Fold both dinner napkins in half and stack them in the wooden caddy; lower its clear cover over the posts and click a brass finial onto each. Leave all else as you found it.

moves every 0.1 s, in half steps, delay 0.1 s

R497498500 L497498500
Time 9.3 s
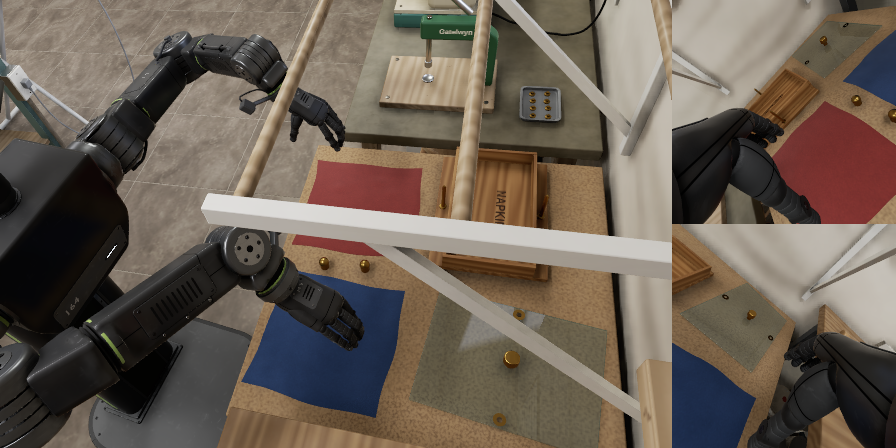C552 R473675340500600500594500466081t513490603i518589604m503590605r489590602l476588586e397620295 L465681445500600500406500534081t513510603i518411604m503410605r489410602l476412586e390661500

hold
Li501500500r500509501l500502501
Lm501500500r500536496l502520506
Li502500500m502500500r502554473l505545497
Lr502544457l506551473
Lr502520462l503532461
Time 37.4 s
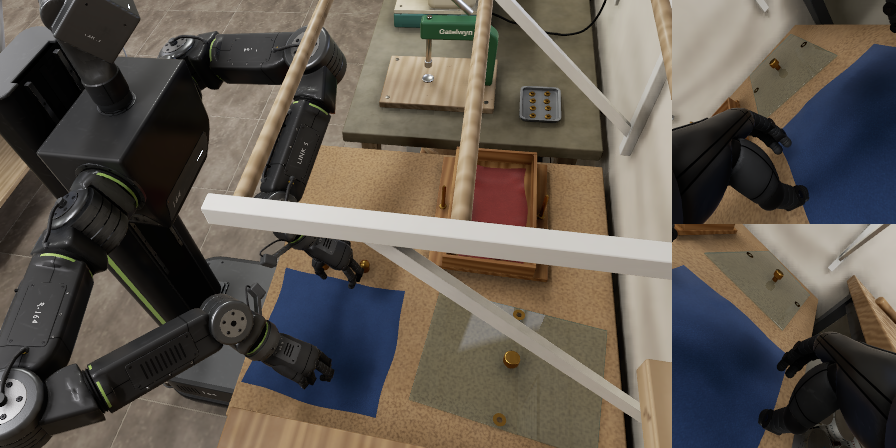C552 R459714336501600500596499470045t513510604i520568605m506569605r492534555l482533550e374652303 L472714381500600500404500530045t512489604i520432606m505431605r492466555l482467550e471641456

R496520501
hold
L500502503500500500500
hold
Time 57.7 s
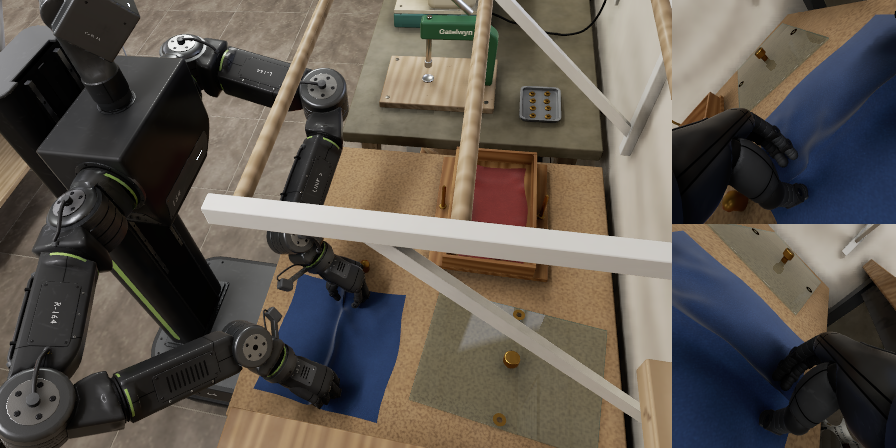C552 R463728333500600500596500471029t512510604i520552605m505550605r492534555l482533550e381654303 L477727378501600499405501530024t512488604i520452606m506451605r492466556l482467550e472664457

Ri500497500m500496500 Lm500505500
Ri500497500m500496500 Li500505499m500505500
Ri500497500m500496500 Li500505498m500505500
Ri500497500m500496500 Li500503499m500505500
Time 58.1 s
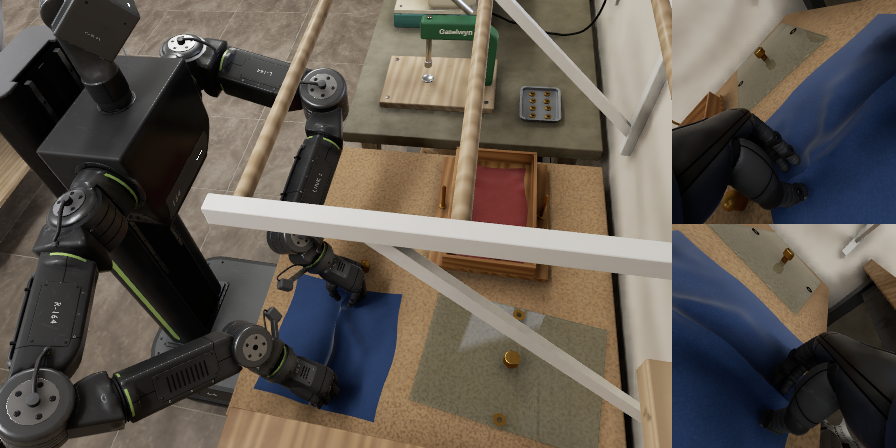C552 R463728333500600500596500471024t512510604i520548605m505545605r492534555l482533550e381654303 L477728378501600500405501530015t512487604i520459605m506459605r492466556l482467550e472664457

Ri500497501m500496501 Lt501491499i499501499m499501499
Ri500497501m500496501 Lt501484498i498503499m499502498r500500497l500500498
Ri500496500m500496500 Lt501480497i497505498m499504497
Ri500496499
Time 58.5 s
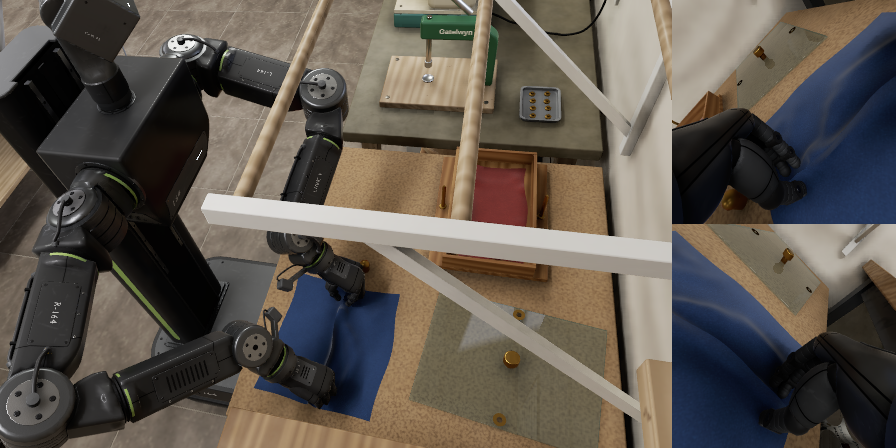C552 R463728333501600500596499471019t512510604i519543605m505539605r492534555l482533550e381654303 L477728378500600500405500530005t513480603i519462604m505462603r492466554l482467549e472664457

Ri501496499 L501506502t501487497i498506497m500505498r500500498l501500498
Lr500500498
Rt500507500i500501500 Lr500500498l501500498
Rt501514499i499500500m499497499r500500499l500500499 Lt501488497m499505498r500500498l500500498
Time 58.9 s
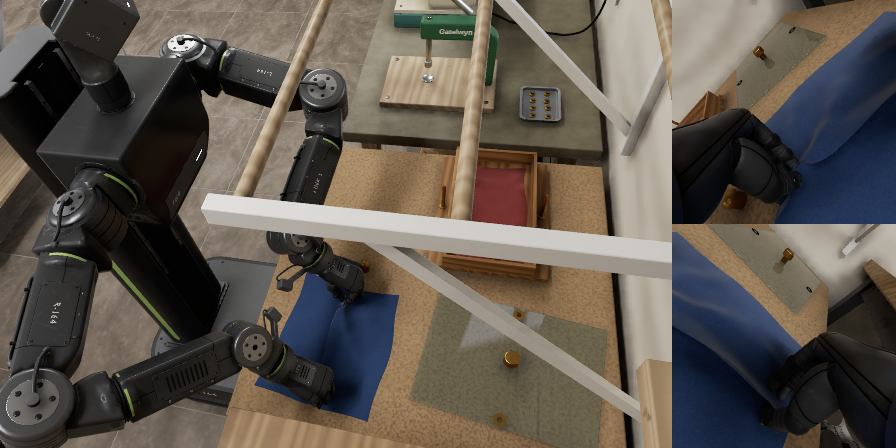C552 R463728333500600500596500471015t512511604i520539604m505537604r492534555l482533550e381654303 L477728378500600500405500530000t513475603i518463604m505464603r492466552l483467547e472664456

Rt501520497i498497498m499494497r500500497l500500498 Lr500500498
Rt502521497i498494498m499494497l501500498 Lr500500498l500500498
Rt501515497i498494498l501500498 Lr500499498l500499498
R500506500t501512497r500500498l501501498
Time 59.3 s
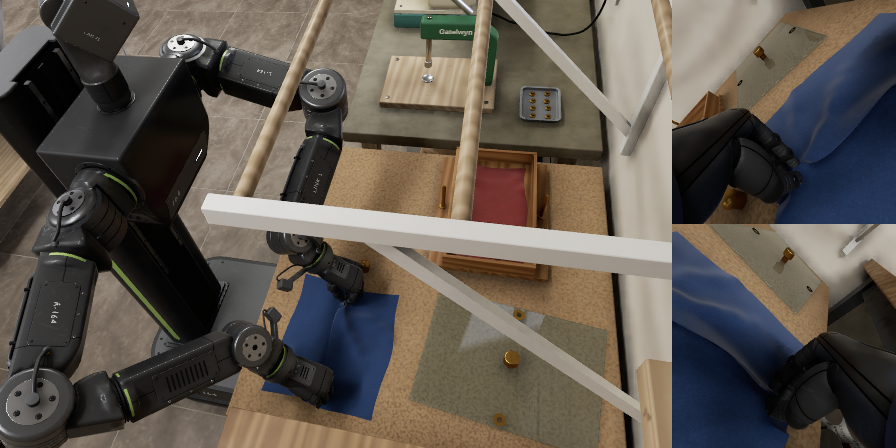C552 R463728333500600500596500471000t513523603i519537604m505534603r492534553l482533548e381654303 L477728378500600500405500530000t513475603i519462604m504465603r492466549l482467544e472664456

Rt501513497i498495498r500500498l500500498 Lr500499499
Rr500500498l500500498 Lr500499499l500499499
Ri499495498r500500498l500500498
Rt501514497r500500498
Rr500500498l500501498 Lr499499499l500499500
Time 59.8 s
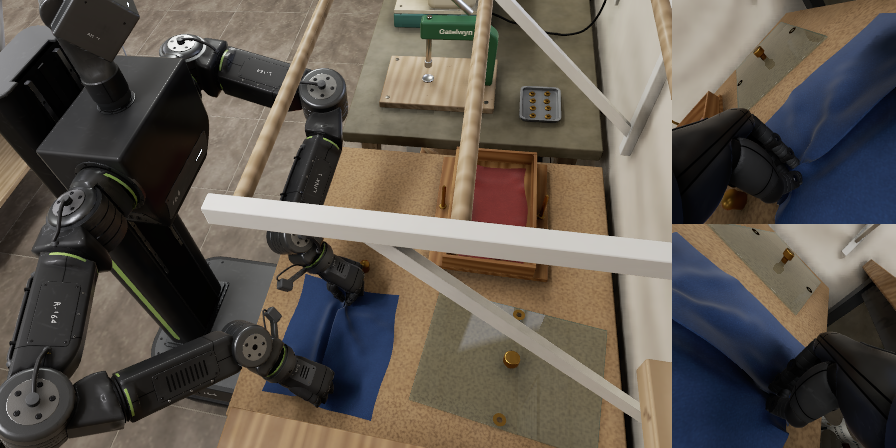C552 R463728333500600500596500471000t512524604i520536603m505535604r492534549l482534545e381654303 L477728378500600500405500530000t513475603i519462604m504465603r492465547l482465543e472664456

hold
R500504500t501514496r499501499 L501502502
R500490500l500501499 L501488502e501482494
R500470500r500501499 L500470500e503466497
R498444501r500501499 L498444501e503446495
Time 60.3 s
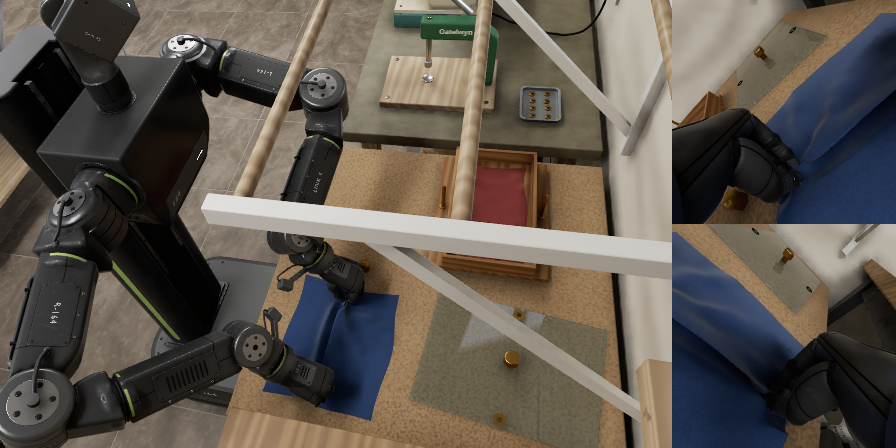C552 R463727333500600500596500471000t513525604i520535603m505535604r492535548l482535543e380654303 L477727378500600500405500530000t514475603i519462604m504465603r491464547l482465543e472662456

R497424503t501513496r500501499 L495424504499500498500e506430498
R497410503497500497500e484494500 L498410504499500496500e502416499
R503400500497500493500r500501499e474490500 L503402500498500494500e495406497
R507386499496500488500 L509386498497500490500e490398498
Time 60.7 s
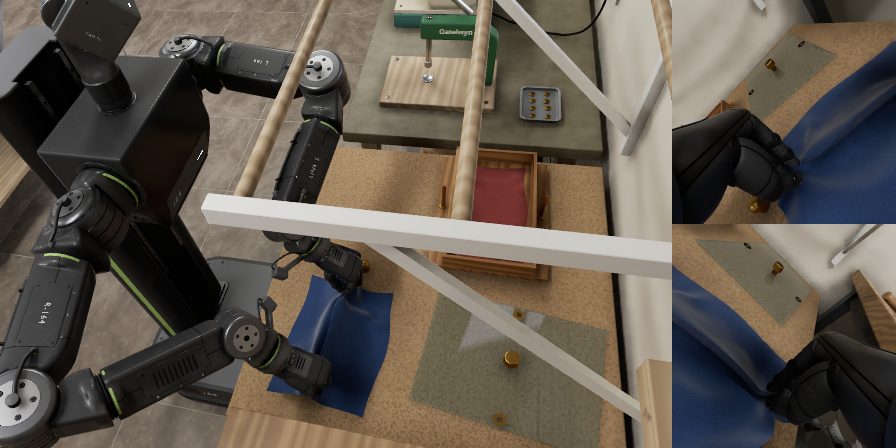C552 R463713333502600499596498471000t513525604i520535603m505535604r492536547l482535543e376652303 L477713378502600499405503530000t514475603i519462604m504465603r491464547l482465543e472649456

R512372498495500484500 L512372498496500485500e484388503
R517362505493500482500 L517362505495500481500e473372508
R524364514495500481500 L524362514495500481500e463360517
R540378537495498481500 L539378538495498481500e456358538
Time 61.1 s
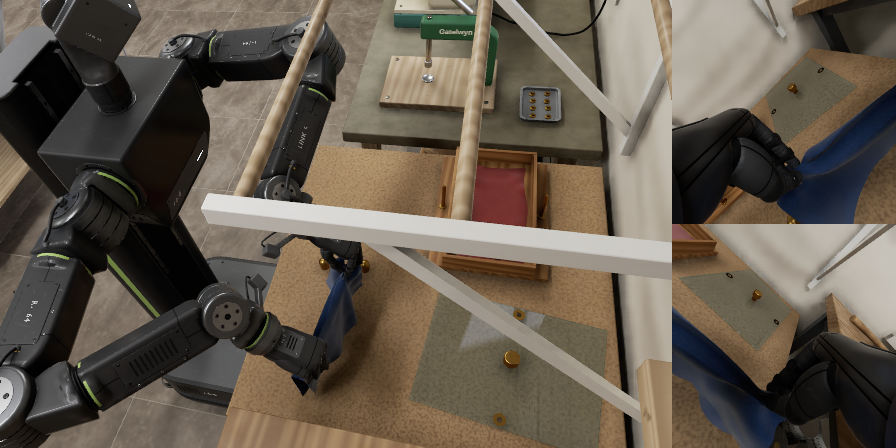C552 R466692333511599496595488471000t513525604i520535603m505535604r492536547l482535543e373650303 L480693378511599496405512530000t514475603i519462604m504465603r491464547l482465543e469629458

R556400563495498484500 L551398564495498484500e458372559
R570430590494498487500 L565430591496496488500e475408584
R576456608497498490500 L572454609497496490500e492446602
R580474618498496491500 L575474619498496491500e505476611
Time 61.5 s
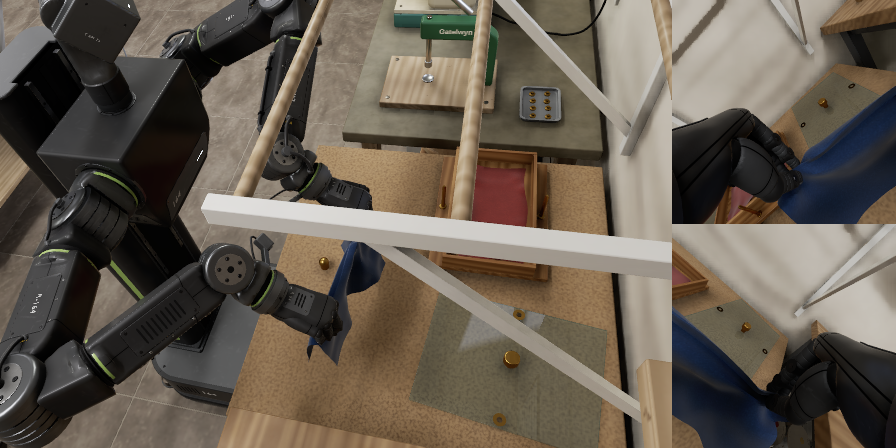C552 R477679344519598494594480472000t513525604i520535603m505535604r492536547l482535543e388641305 L490679390519598494406520528000t514475603i519462604m504465603r491464547l482465543e464612470

R579482621498496491500 L575482622499496493500e510498618
R579486621498496491500 L575486622499496493500e511512622
R578488622498496491500e630448572 L575486622499496493500e505518621
R581488623498496491500e621438587 L575488622498496491500e497520618
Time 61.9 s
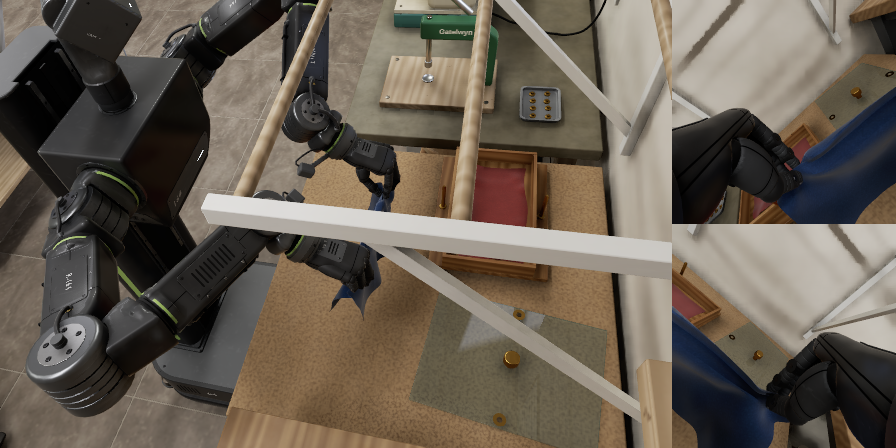C552 R490677364523597493594476474000t513525604i520535603m505535604r492536547l482535543e409633314 L503676409524597494407525526000t514475603i519462604m504465603r491464547l482465543e465613489

R581486623498496491500e613438599 L575488622e489520614
R579486621498498491500e604448607 L575488622499496493500e482522609
R579486621498498491500e594452614 L575488622499496493500e479526604
R581486620498496491500e587464618 L574488620498496491500e479542604
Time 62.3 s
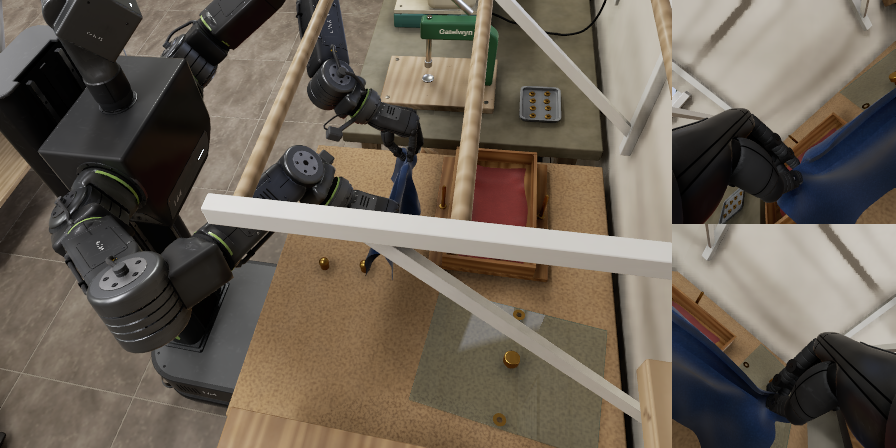C552 R503675383527596492593472476000t513525604i520535603m505535604r492536547l482535543e427624331 L515675429527596493407528524000t514475603i519462604m504465603r491464547l482465543e463616508

R580486618498496491500e581480617 L575486619498496491500e478550600
R577488615498496491500e572496612 L573488616498496491500e475548590
R571490607500496490500 L569488609
R556492586 L555490587499498493500e480538558
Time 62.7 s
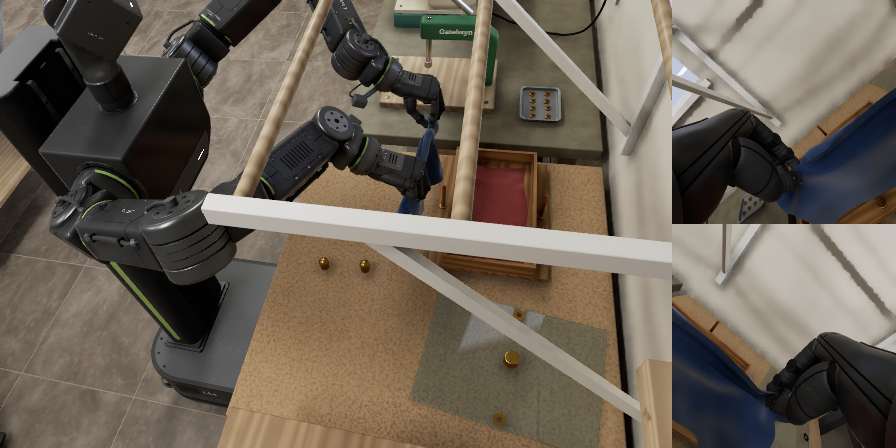C552 R516673402530595492592468478000t513525604i520535603m505535604r492536547l482535543e439621349 L527673447531595492408532522000t514475603i519462604m504465603r491464547l482465543e459623523

R542492561499498493500 L539492564e487536541
R525494534 L522494536e494528525
R511496514 L508496517
hold
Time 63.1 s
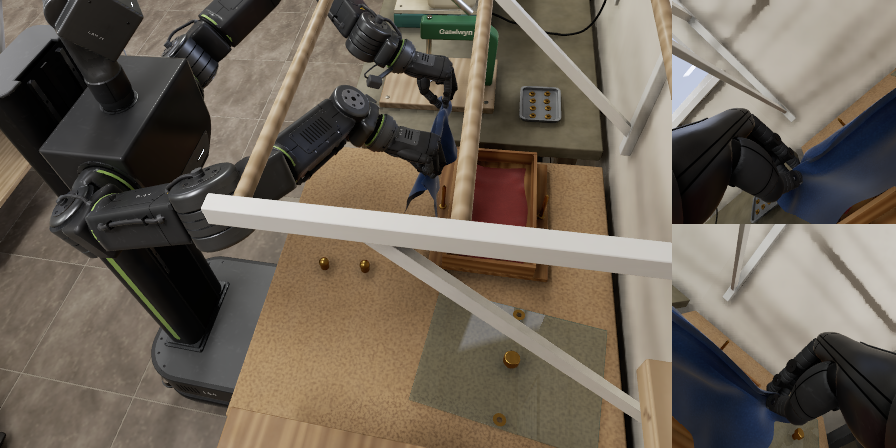C552 R522672410533594491592466479000t513525604i520535603m505535604r492536547l482535543e443622357 L532672456533594492409534522000t514475603i519462604m504465603r491464547l482465543e457628528

hold
hold
hold
hold
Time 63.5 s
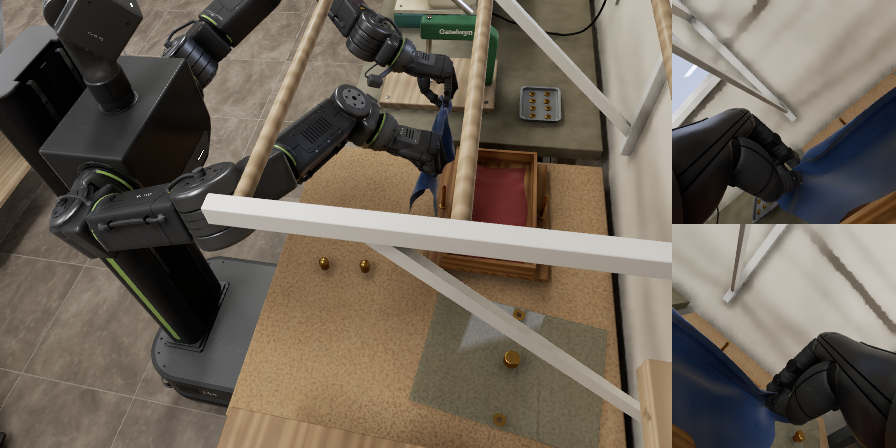C552 R522672411533594492591466479000t513525604i520535603m505535604r492536547l482535543e443622358 L532672456534594492409534522000t514475603i519462604m504465603r491464547l482465543e457628529

R496500495 L497496497
L496496495
hold
hold
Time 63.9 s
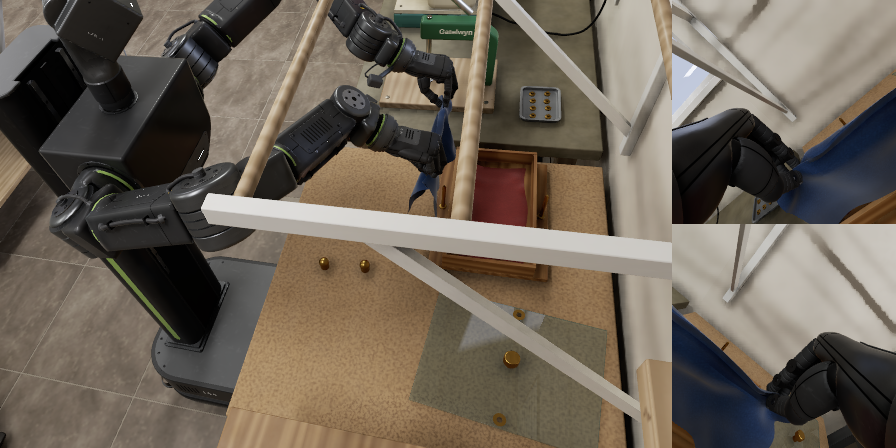C552 R522672410533594492591466479000t513525604i520535603m505535604r492536547l482535543e443622357 L532672456534594492409534521000t514475603i519462604m504465603r491464547l482465543e457628528

R497498497
hold
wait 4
R499500498 L499500498
R512504496499500496500 L512504496499500496500
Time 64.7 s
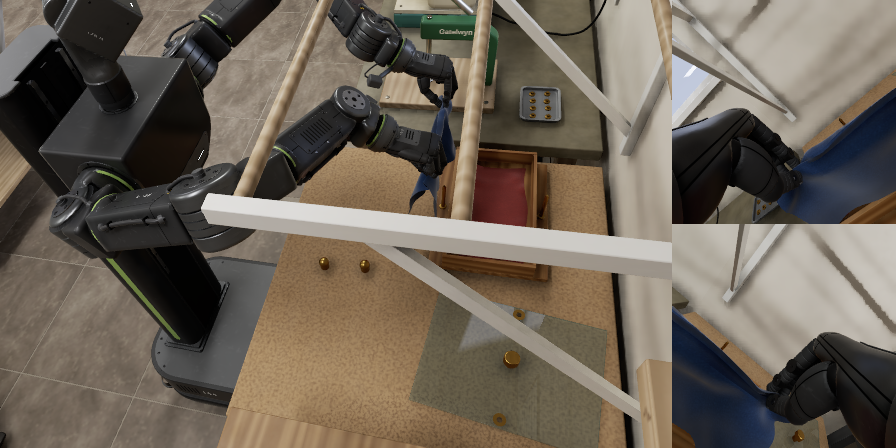C552 R522672410533594492591466479000t513525604i520535603m505535604r492536547l482535543e442622357 L532672456534594492409534522000t514475603i519462604m504465603r491464547l482465543e457628528

R528512490498500491500 L529512492498500491500
R556524483497500484500 L557524485495500484500
R582534478496500475500 L582534478494500477500
R601542473493500469500 L602542474492500471500e550546447
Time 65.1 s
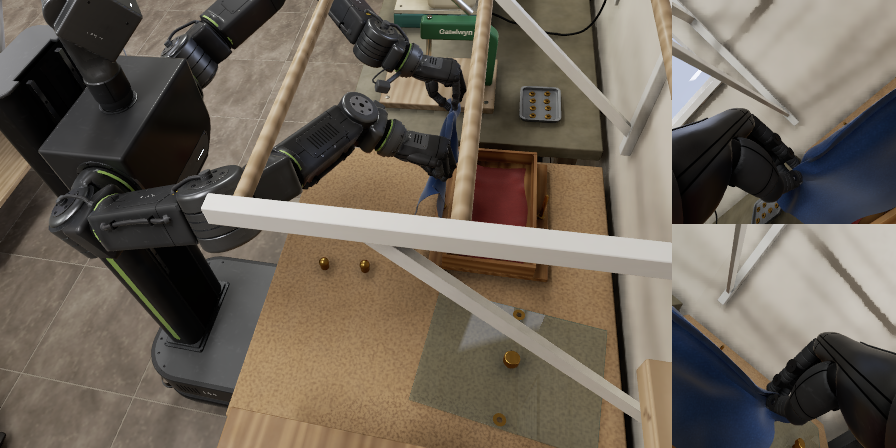C552 R530675408540591490589459479000t513525604i520535603m505535604r492536547l482535543e445626359 L540675454540591491411541521000t514475603i519462604m504465603r491464547l482465543e460631525

R613546471494498467500 L613548471492500468500
R614548470492498465500 L614550470491500466500
R611548469491500466500 L611550469491500466500
R601548473493500469500 L601550473493500469500
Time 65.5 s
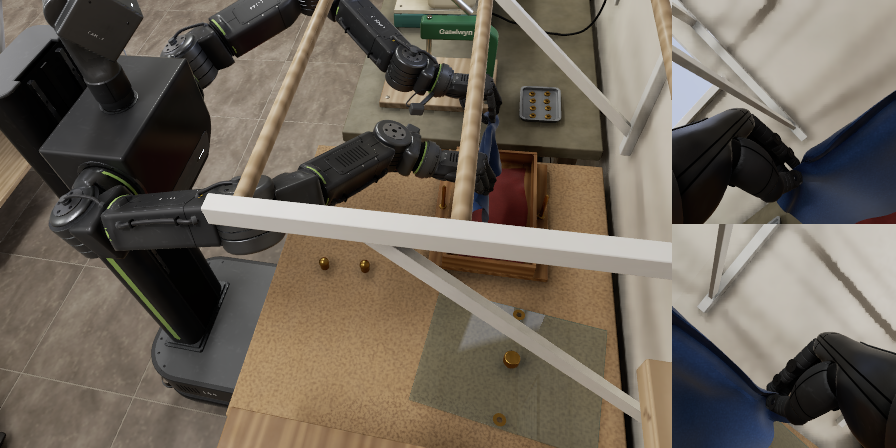C552 R549682404555583487580444481000t513525604i520535603m505535604r492536547l482535543e450638366 L560682449555583487419556518000t514475603i519462604m504465603r491464547l482465543e469641515

R591546476494500474500e522604562 L589548477494500474500e535580428
R571538479495500478500e514600556 L572542481495500478500e528566436
R552532481496500483500e507586553 L554532485496500483500e521556447
R530520486e502562537 L532520489
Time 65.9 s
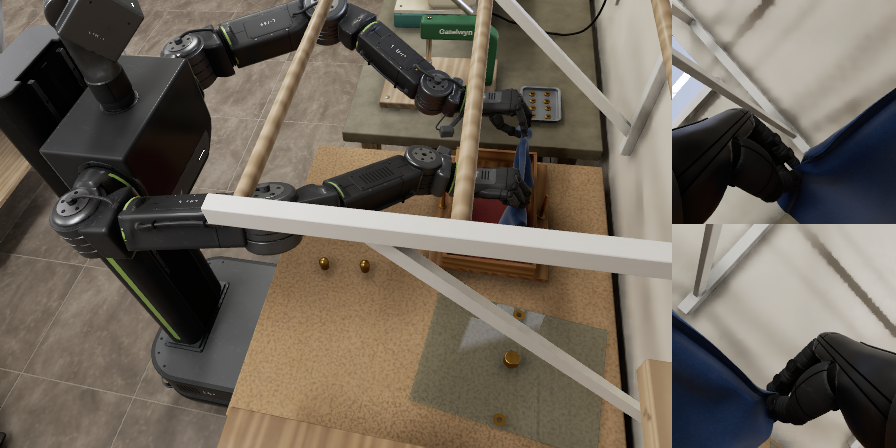C552 R563689401564575485573434483000t513525604i520535603m505535604r492536547l482535543e453653375 L573689446564575485427566517000t514475603i519462604m504465603r491464547l482465543e474651506

Re502538524
R502502496
hold
hold
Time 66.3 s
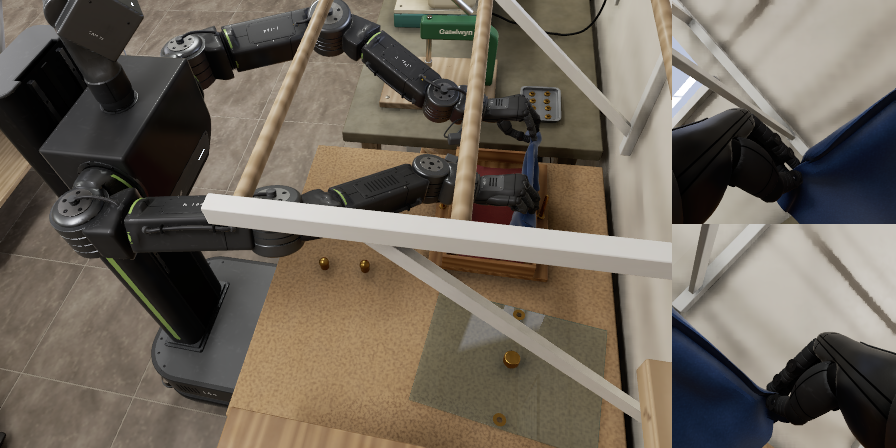C552 R565690400566573485571432483000t513525604i520535603m505535604r492536547l482535543e453657377 L576691446566573484429568517000t514475603i519462604m504465603r491464547l482465543e474654504

hold
hold
hold
hold
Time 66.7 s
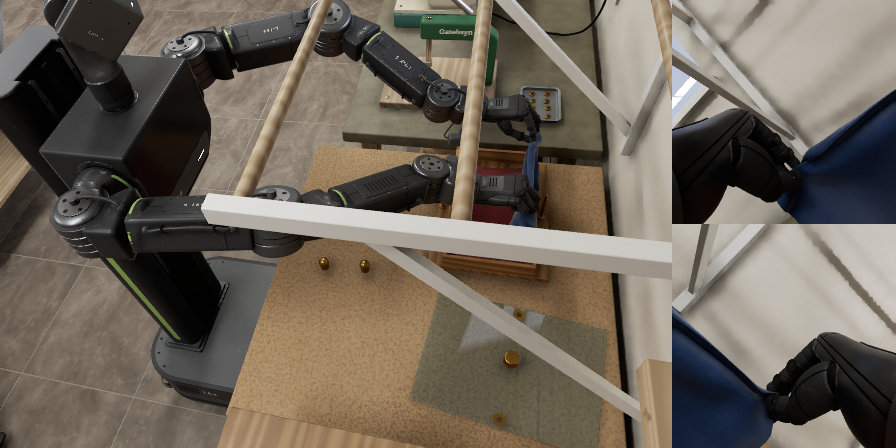C552 R565690400566573485571432483000t513525604i520535603m505535604r492536547l482535543e453657377 L576691446566573484429568517000t514475603i519462604m504465603r491464547l482465543e474654504

hold
hold
hold
hold
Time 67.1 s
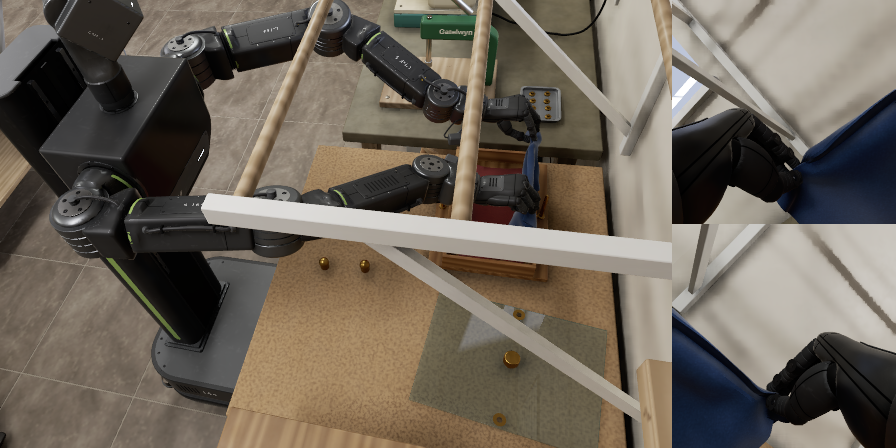C552 R565690400566573485571432483000t513525604i520535603m505535604r492536547l482535543e453657377 L576691446566573484429568517000t514475603i519462604m504465603r491464547l482465543e474654504

hold
R496510498 L497510500
R494524499 L497524500
R490540500 L493540501
R483550501497500500500 L486550501
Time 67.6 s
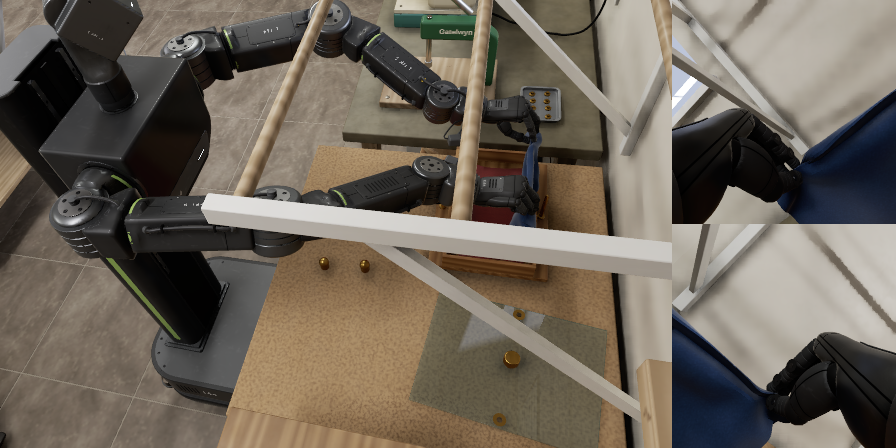C552 R565693400567573485571432483000t513525604i520535603m505535604r492536547l482535543e453658378 L576693446566573484429568517000t514475603i519462604m504465603r491464547l482465543e474656503

R470552504 L471550505
R456550509498500501500 L456548509
R445548511500500503500 L445546511501500502500
R439546510502500506500e501482479 L442546514501500504500e488514533
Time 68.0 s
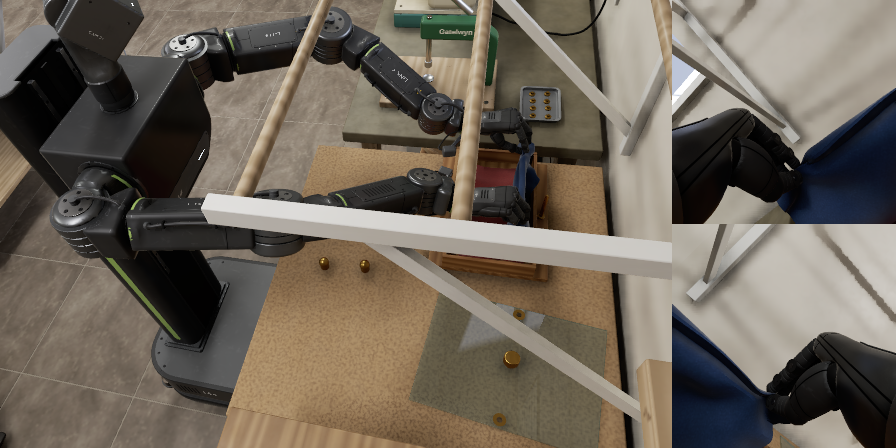C552 R561701401567573484571432484000t513525604i520535603m505535604r492536547l482535543e453658376 L571701447566573485429568516000t514475603i519462604m504465603r491464547l482465543e473661507

R439546510503500510500 L440546512502500509500
R439548510503500513500 L440546512503502513500
R439544510504500517500e496502470 L442544514504500517500
R443538512505500522500 L443540512505500519500
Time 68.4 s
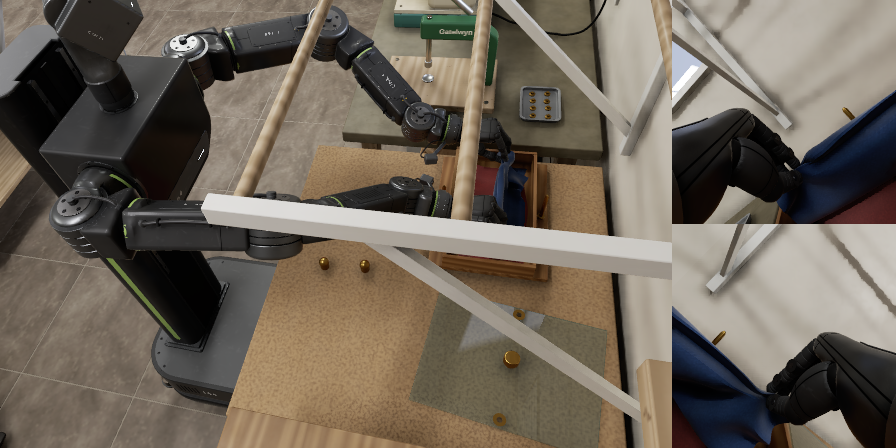C552 R551709403563576485574435483000t513525604i520535603m505535604r492536547l482535543e452655372 L562709449563576485426565517000t514475603i519462604m504465603r491464547l482465543e470662513

R452528510506500521500 L452530510505500519500
R465520508504500517500 L465520508504500517500
R478510505 L478510505
R488504502501500507500 L488504502
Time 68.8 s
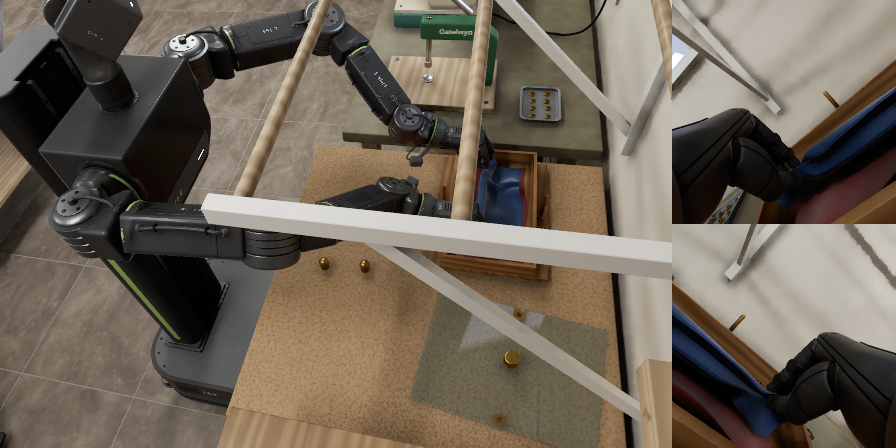C552 R544714405555583487581444482000t513525604i520535603m505535604r492536547l482535543e452655369 L555714450555583487420556518000t514475603i519462604m504465603r491464547l482465543e469661516

hold
R496498498501500502500 L497498500501502502500
hold
hold
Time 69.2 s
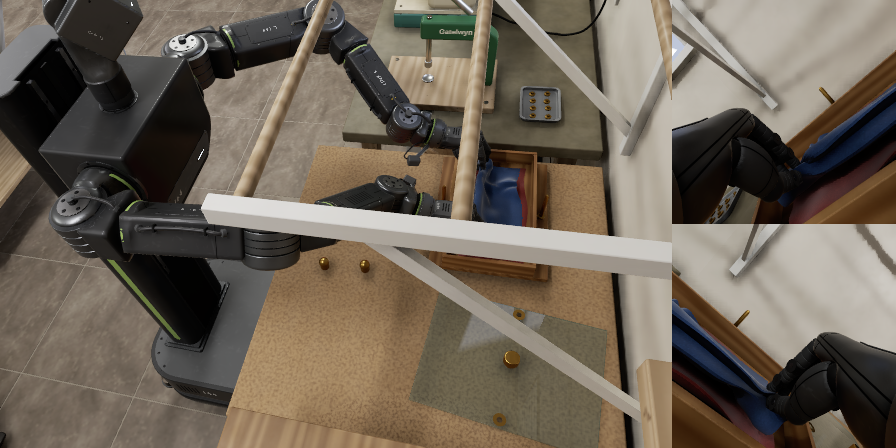C552 R543715405553584487582446481000t513525604i520535603m505535604r492536547l482535543e452654368 L554715451553584487419555519000t514475603i519462604m504465603r491464547l482465543e469661516

hold
hold
hold
R499500498
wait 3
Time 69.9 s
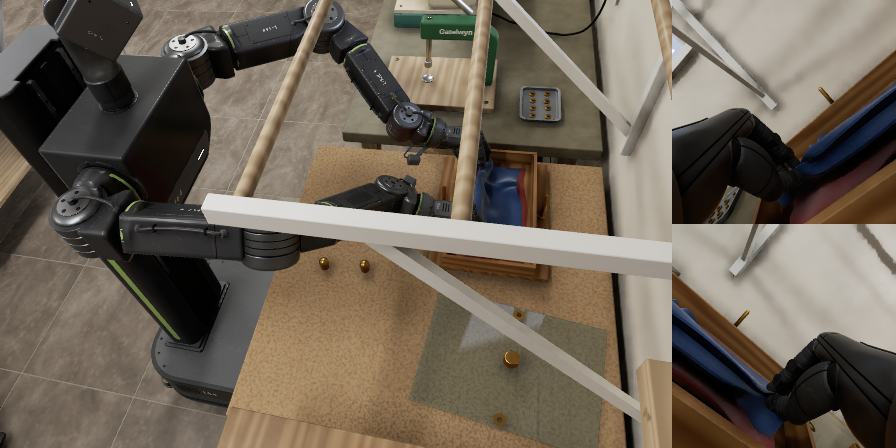C552 R543715405553584487582446481000t513525604i520535603m505535604r492536547l482535543e452655368 L554715451553584487418555519000t514475603i519462604m504465603r491464547l482465543e469660516

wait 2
R488496502500502500500 L492496499501498502500
R475492504501504502500 L487496500
R465490508503506503500 L483494501503498503500
R461488509501506504500 L481494502501500504500
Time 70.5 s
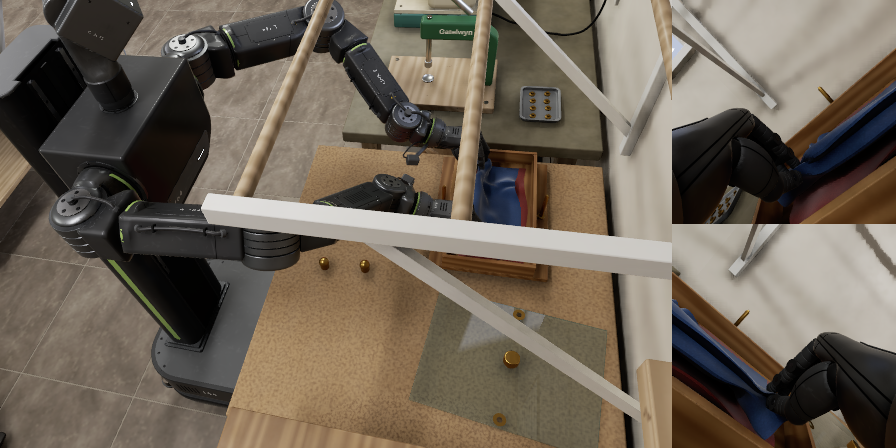C552 R540714406552584487582446480000t513525604i520535603m505535604r492536547l482535543e452653368 L553715451552584488418554519000t514475603i519462604m504465603r491464547l482465543e469660517

R461488509501506504500 L481494502501500504500
R463488509501506504500 L484494503
R474492506 L487496500501500502500e502490499
L493496501501500502500
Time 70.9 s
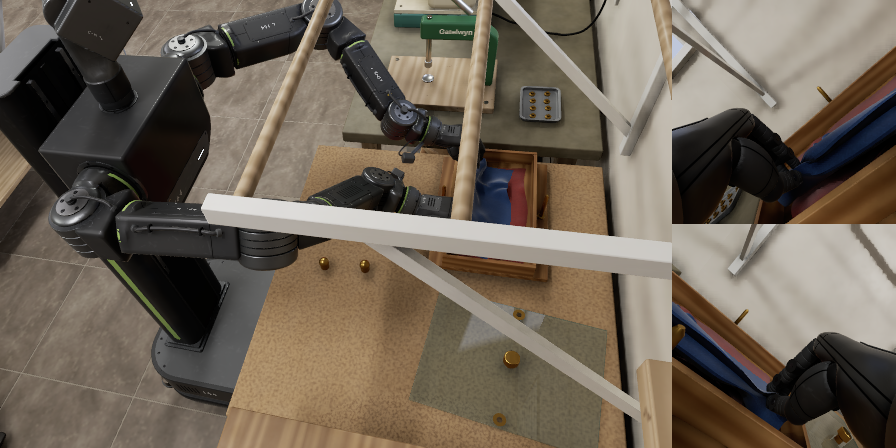C552 R535713407550586486582448477000t513525604i520535603m505535604r492536547l482535543e452651366 L550714451551585488417552519000t514475603i519462604m504465603r491464547l482465543e468659518

hold
R496498498
hold
hold
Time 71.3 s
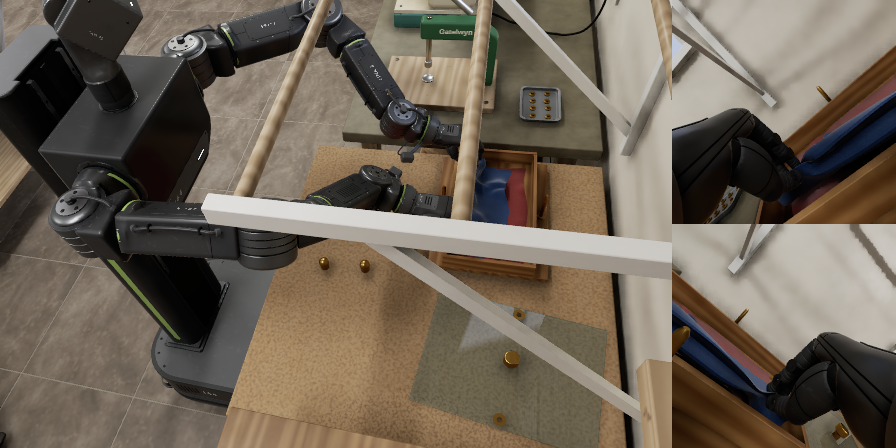C552 R534713407549586486582449476000t513525604i520535603m505535604r492536547l482535543e452650366 L550714451550586488416551519000t514475603i519462604m504465603r491464547l482465543e468657518

R503484497500496503500 L500484497501500504500
R509470495501492507500 L503470497501500507500
R519450492503486513500 L509450495503500513500
R525438490505480516500 L512434496504500515500
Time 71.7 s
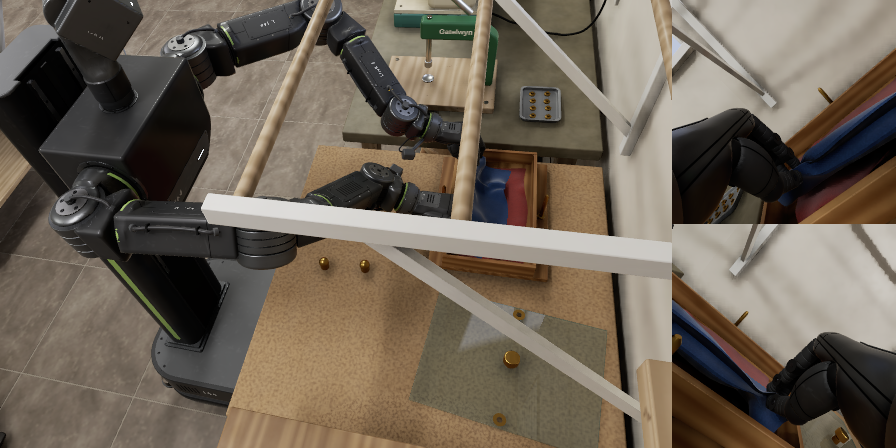C552 R535710407548587487584450478000t513525604i520535603m505535604r492536547l482535543e451649366 L550711451548587489415549519000t514475603i519462604m504465603r491464547l482465543e469656518

R528426487504474517500 L515424496505500516500
R527422489504472517500 L516418495505502516500e504426479
R527420489503468516500 L516416495505502516500
R527420489503466513500e488466479 L516416497504500515500
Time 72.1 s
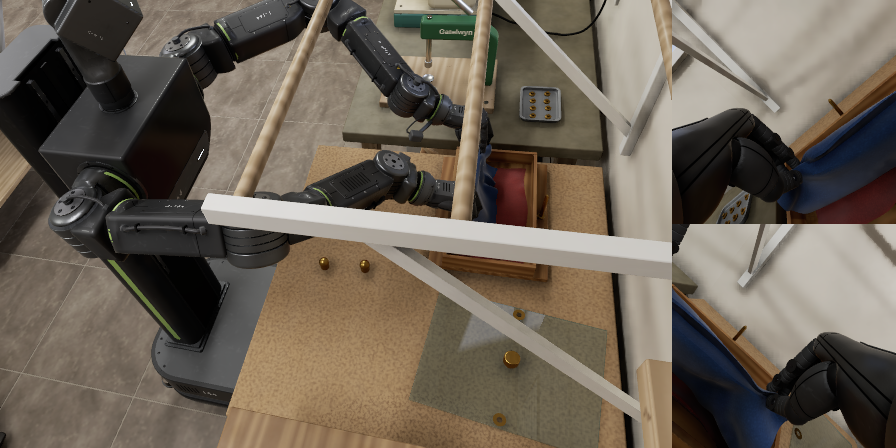C552 R540699406540592494591460489000t513525604i520535603m505535604r492536547l482535543e450642362 L553700451540591491411541521000t514475603i519462604m504465603r491464547l482465543e469647516

R527420489502466512500e489478480 L515416496503500513500
R524422488500466510500e492482486 L515420496502500512500
R521432491502470509500 L512432496503500510500
R517446492502476506500 L510446497
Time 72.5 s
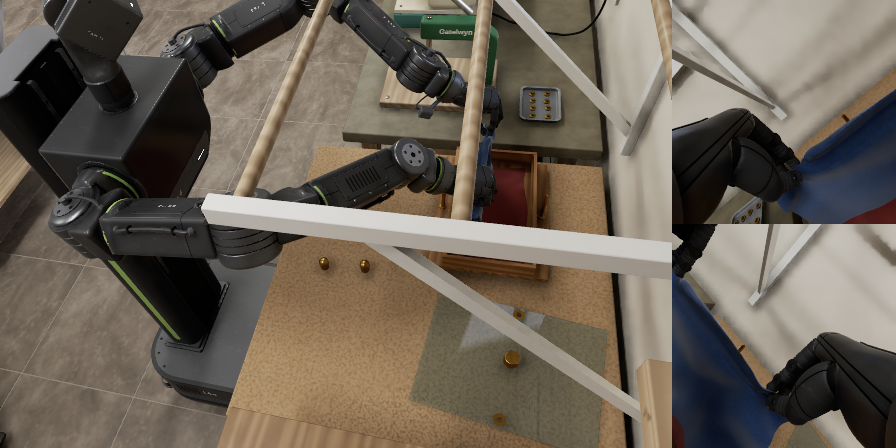C552 R545686405533595502594467508000t513526604i520536603m505535604r492536547l482535543e448636359 L556686450532594492408533522000t514475603i519462604m504465603r491464547l482465543e469635512

R509464495 L506464498
L502480499501500502500
hold
R497496497500498500500
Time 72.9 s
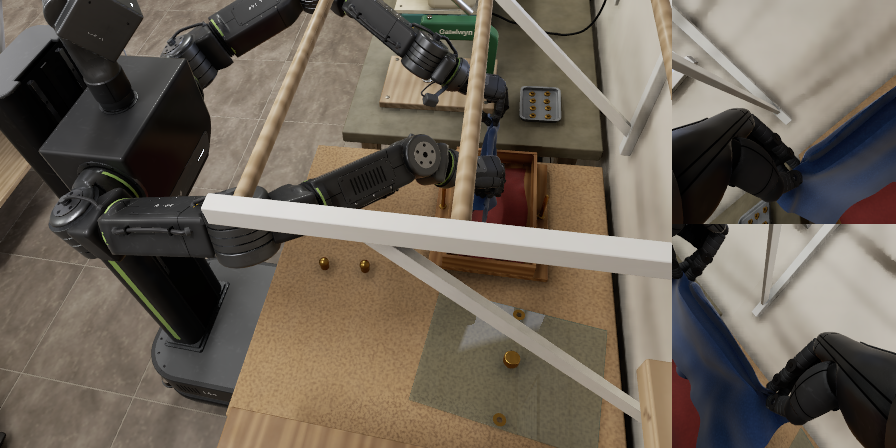C552 R546682404531595505594469514000t513526604i520536603m505535604r492536547l482535543e447635358 L557682450530595493408531522000t514475603i519462604m504465603r491464547l482465543e469632511

R497498497
hold
hold
hold
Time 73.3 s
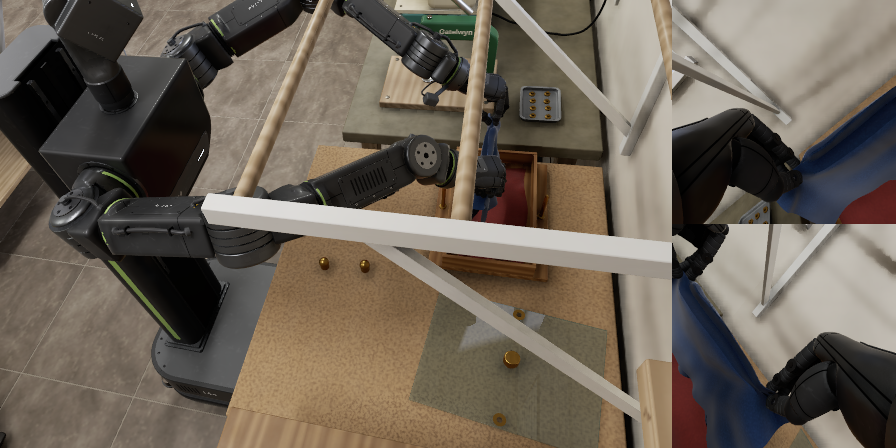C552 R546682404531595505594469514000t513526604i520536603m505535604r492536547l482535543e447635358 L557682450530595493408531522000t514474603i519462604m504465603r491464547l482465543e469632511

hold
hold
hold
hold
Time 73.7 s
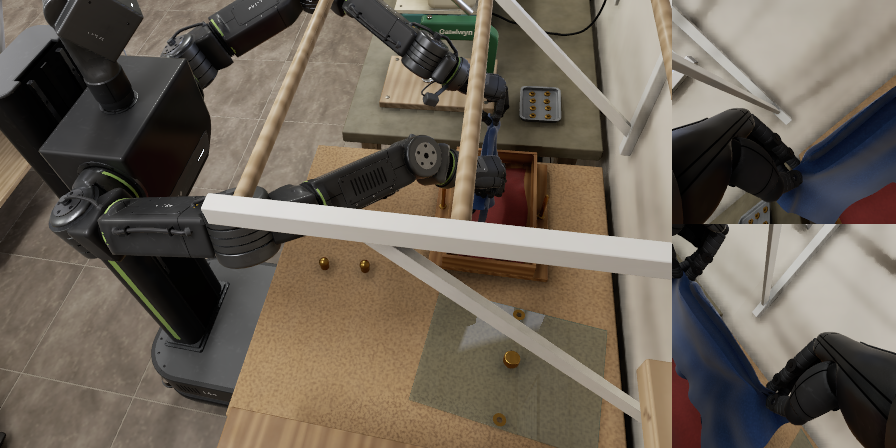C552 R546682404531595505594469514000t513526604i520536603m505535604r492536547l482535543e447635358 L557682450530595493408531522000t514474603i519462604m504465603r491464547l482465543e469632511

hold
hold
hold
hold
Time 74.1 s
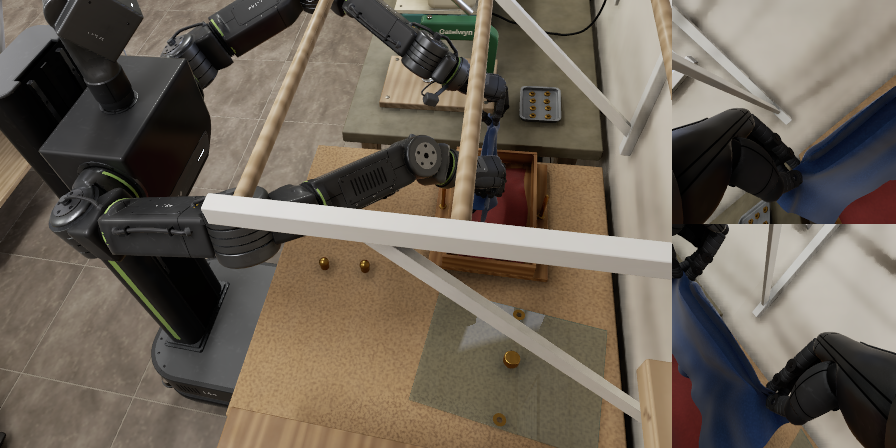C552 R546682404531595505594469514000t513526604i520536603m505535604r492536547l482535543e447635358 L557682450530595493408531522000t514474603i519462604m504465603r491464547l482465543e469632511

hold
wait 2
R500502497499504496500 L502502499499500496500
R505504496500508490500 L506504498497500490500
R513510494499514483500 L512508496495500478500
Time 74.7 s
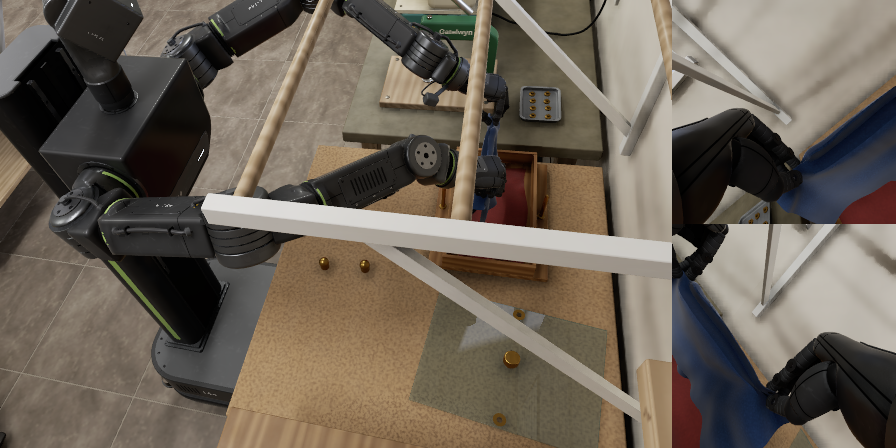C552 R547682404532595505594468513000t513526604i520536603m505535604r492536547l482535543e448635359 L557682450531595493408532522000t514474603i519462604m504465603r491464547l482465543e469633511

R519514492500518474500 L518512493492500471500
R525516493501520469500 L522514492491500463500
R529516492501522466500 L527518492490500462500
R538522490501520466500 L535522490490500462500
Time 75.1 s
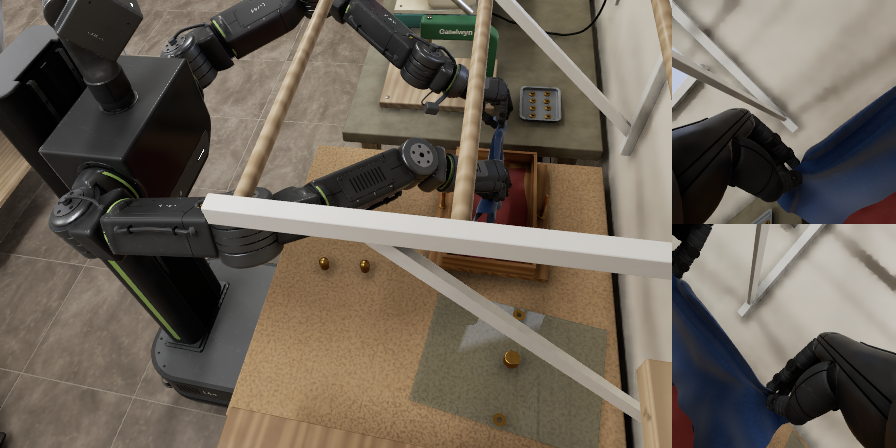C552 R550684403542591501590458506000t513526604i520536603m505535604r492536547l482535543e448637360 L560684449543590490413544520000t514474603i519462604m504465603r491464547l482465543e470638512

R548526487501518466500 L547526488490500462500
R559534484502512470500 L559534484492500468500e520576461
R566540483500506474500 L563540483494500474500
R559544484 L552544484496500483500
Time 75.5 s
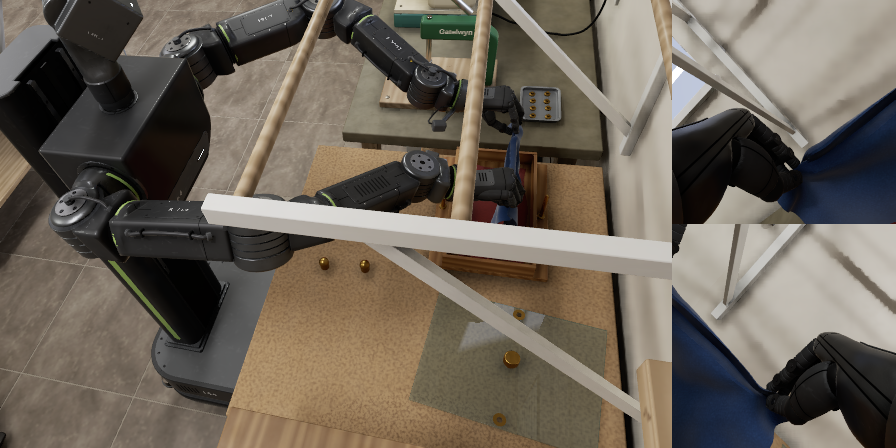C552 R560688401559581497581441496000t513526604i520536603m505535604r492536547l482535543e452650367 L570688447561578485424563517000t514474603i519462604m504465603r491464547l482465543e473651508

R547544485 L532546489
R530546489 L513546494
R516546495499500496500 L499544498
R493546503e499528534 L481542502e498530501
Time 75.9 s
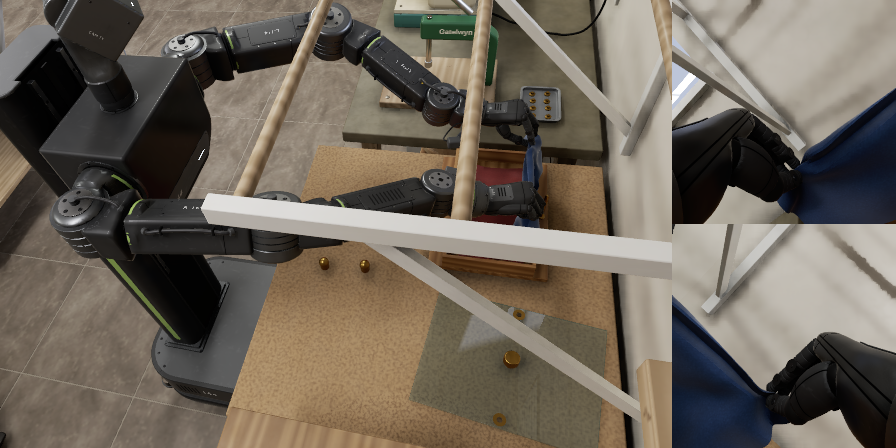C552 R568695399563578497578437496000t513526604i520536603m505535604r492536547l482535543e453658376 L576695446565574485428567517000t514474603i519462604m504465603r491464547l482465543e474658504

R469548507500502497500e500492497 L464544506e494524518
R449546507500504500500e503458475 L449544510e488520530
R438548506500504503500e500454472 L438544512501500502500
R435548506501504507500e502466473 L434544514502500506500
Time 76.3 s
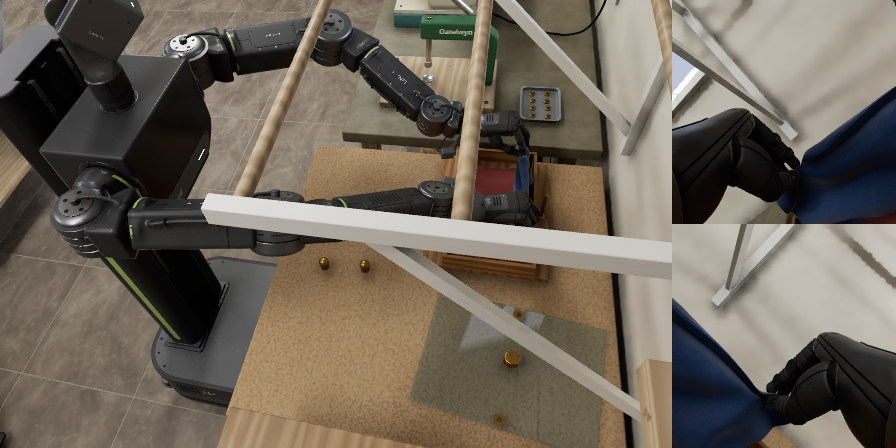C552 R564704401564577496576436496000t513526604i520536603m505535604r492536547l482535543e453657376 L570703447566574485428568517000t514474603i519462604m504465603r491464547l482465543e472662508

R437548507502506512500e499482473 L434548514502500512500
R442544508501506514500e497498471 L439546513504500517500
R449538510501504514500e497510471 L445540511503500520500
R458530508500502513500e497510477 L455532511506502521500
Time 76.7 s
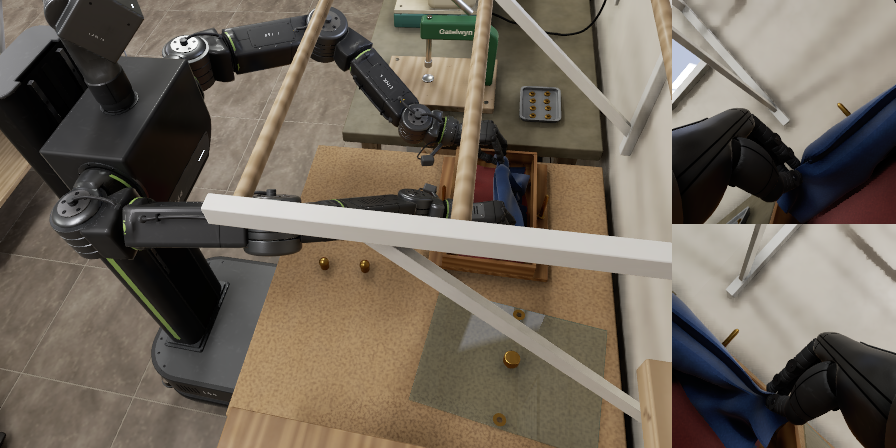C552 R555711402560580494580440493000t513526604i520536603m505535604r492536547l482535543e452655371 L560711449561578486424563517000t514474603i519462604m504465603r491464547l482465543e470663514

R469522507500500510500e496512483 L465522508505502519500
R480512503 L480512503
hold
R494502499501500502500 L494500499
